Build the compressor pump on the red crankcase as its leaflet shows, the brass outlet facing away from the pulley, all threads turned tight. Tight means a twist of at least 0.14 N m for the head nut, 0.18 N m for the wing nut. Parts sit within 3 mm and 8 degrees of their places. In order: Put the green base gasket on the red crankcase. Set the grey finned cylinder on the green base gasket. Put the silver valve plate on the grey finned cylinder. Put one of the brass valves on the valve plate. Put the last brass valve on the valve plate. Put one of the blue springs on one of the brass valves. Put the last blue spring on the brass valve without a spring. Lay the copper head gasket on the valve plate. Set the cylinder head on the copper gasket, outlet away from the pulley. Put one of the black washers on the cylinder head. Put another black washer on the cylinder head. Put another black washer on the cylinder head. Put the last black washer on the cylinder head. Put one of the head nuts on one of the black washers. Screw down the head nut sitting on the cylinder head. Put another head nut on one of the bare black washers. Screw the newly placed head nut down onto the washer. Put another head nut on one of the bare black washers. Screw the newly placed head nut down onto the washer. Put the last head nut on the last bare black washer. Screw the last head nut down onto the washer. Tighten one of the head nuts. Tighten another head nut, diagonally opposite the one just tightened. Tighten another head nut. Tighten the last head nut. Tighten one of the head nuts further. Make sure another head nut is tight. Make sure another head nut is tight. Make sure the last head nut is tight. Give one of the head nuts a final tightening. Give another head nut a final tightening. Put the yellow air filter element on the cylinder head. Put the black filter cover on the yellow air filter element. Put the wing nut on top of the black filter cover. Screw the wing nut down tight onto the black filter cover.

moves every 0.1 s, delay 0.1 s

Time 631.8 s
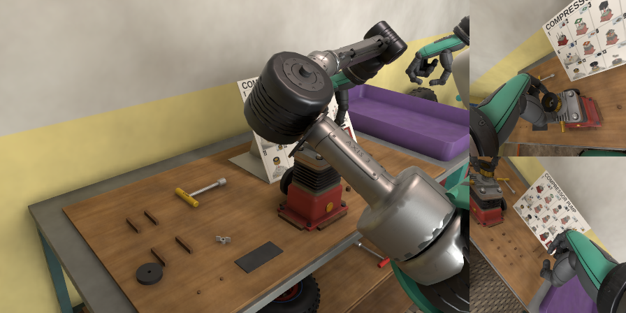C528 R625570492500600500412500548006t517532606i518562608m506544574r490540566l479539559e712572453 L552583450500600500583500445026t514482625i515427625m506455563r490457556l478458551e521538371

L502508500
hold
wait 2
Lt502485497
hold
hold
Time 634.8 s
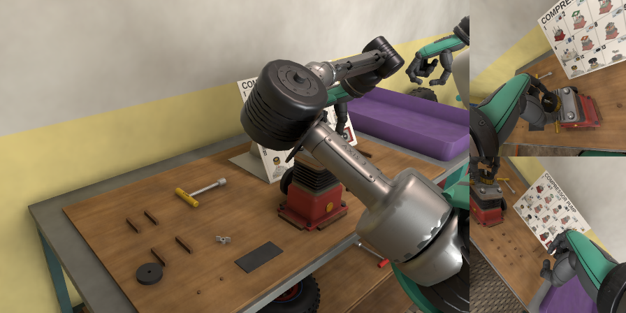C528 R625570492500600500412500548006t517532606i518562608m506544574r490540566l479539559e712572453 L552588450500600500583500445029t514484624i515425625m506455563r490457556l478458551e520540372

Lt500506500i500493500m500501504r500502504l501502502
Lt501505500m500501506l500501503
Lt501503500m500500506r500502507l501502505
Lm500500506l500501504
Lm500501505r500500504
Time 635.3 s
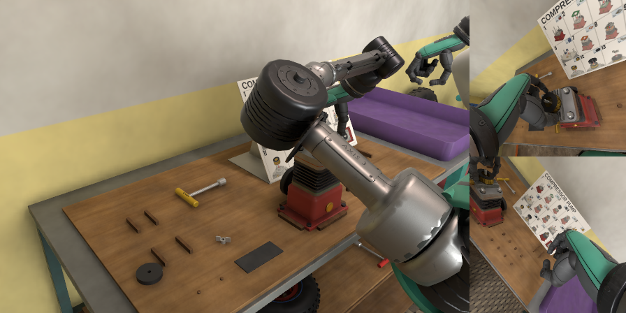C528 R625570492500600500412500548006t517532606i518562608m506544574r490540566l479539559e712572453 L552588451500600500583500445038t515489624i515418625m506456569r490459562l479460555e520540372

Lr500500502l500500502
L501498500m500500502r500500502
L502493500l500500502
L502483500r500500501
L502473499l501500501e500490490
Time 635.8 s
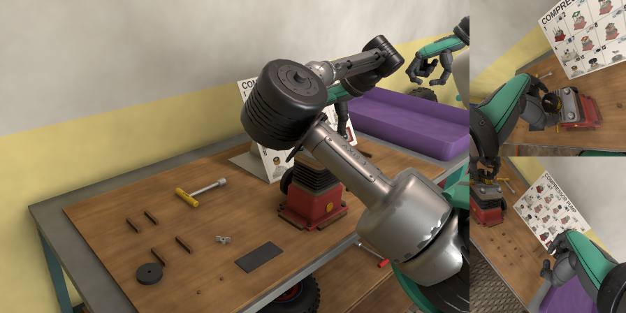C528 R625570492500600500412500548006t517532606i518562608m506544574r490540566l479539559e712572453 L552586451500600500583500445038t515490624i515418625m506456574r490460565l478460559e520539372

L502470499
L502476500
L502486500
hold
L502499500
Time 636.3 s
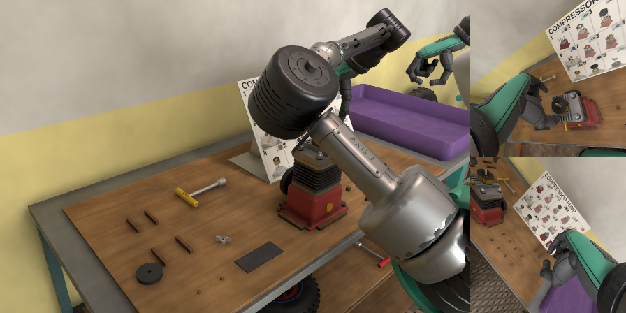C528 R625570492500600500412500548006t517532606i518562608m506544574r490540566l479539559e712572453 L552574450500600500583500445038t515490624i515418625m506456574r490460566l479460559e523535370

hold
L502500500
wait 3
L497504497500501500500t500505500i500494500
L490507493500503500500
L477512486500506500500
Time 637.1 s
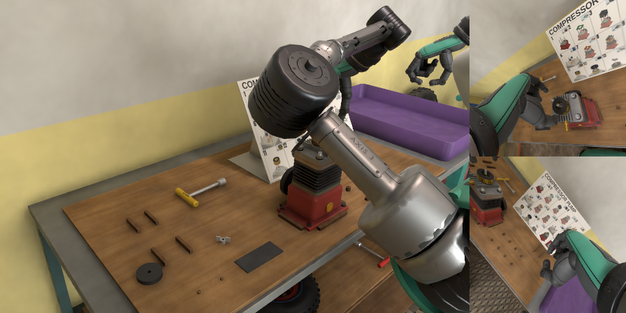C528 R625570492500600500412500548006t517532606i518562608m506544574r490540566l479539559e712572453 L551575450500600500583500444042t515492624i515414625m506456574r490460566l479460559e520536368

L467517480500509500500
L459522476500511500500e464523451
L456524474500512500500e467526445
L455524472500512500500e471530441
L455525472500512500500e477533442
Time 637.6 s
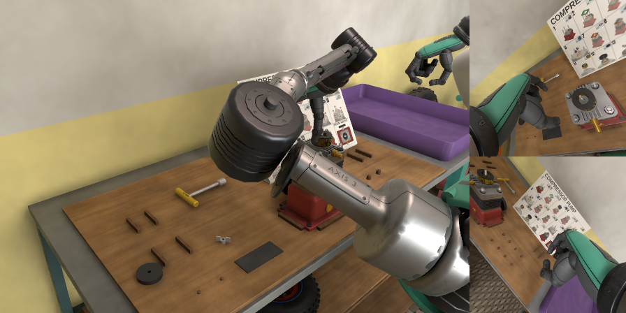C528 R625570492500600499412500548006t517532606i518562608m506544574r490540566l479539559e712572453 L532584439500600500572500430045t515494624i515412625m506456574r490460566l479460559e506547347

L455523472500512500500
L455524472499512500500
L455525472499512500500
L455524473500512500500
L455524473500511500500
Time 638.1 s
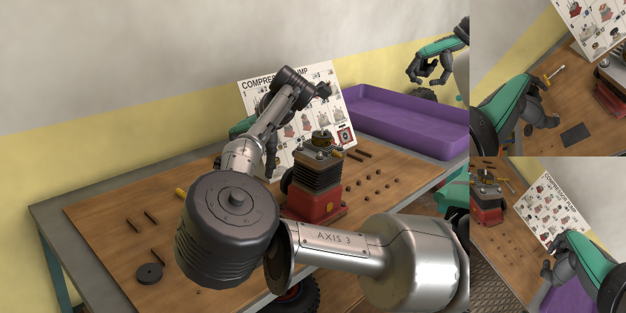C528 R625570492500600500412500548006t517532606i518562608m506544574r490540566l479539559e712572453 L508596425500600500555500417045t515495624i515412625m506456574r490460566l479460559e501562321

L455524472500511500500
L455524472500512500500
L455524472500513500500
L455524472500512500500
L455524472500512501500
